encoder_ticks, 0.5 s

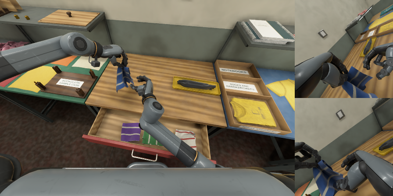R joints 3 12 -49 109 -48 -45 138, 535 61 961, 59 75 -30, 79 -61 0, 39, tips 17 19 123, 26 75 125, 6 75 125, -13 40 67. L joints 62 78 -66 100 -69 31 154, 591 128 1032, 18 -19 -97, -64 72 -26, 0, tips 17 -43 121, 24 -57 124, 6 -54 123, -14 -42 56. Torso joints 661. Base. Head 0 55. Camera 122 0 1405, 57 0 -82, 0 -100 0
2077,2186,1490,3283,1504,1532,3619,39,17,19,123,26,75,125,6,75,125,-13,40,67,2755,2938,1296,3182,1262,2405,3802,0,17,-43,121,24,-57,124,6,-54,123,-14,-42,56,661,0,0,2048,2047,2673

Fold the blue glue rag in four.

2103,2201,1475,3264,1500,1523,3656,39,17,19,123,26,75,125,6,75,125,-13,41,66,2755,2938,1296,3182,1263,2405,3802,0,19,-54,117,24,-49,121,6,-49,120,-13,-42,57,661,0,0,2048,2048,2673
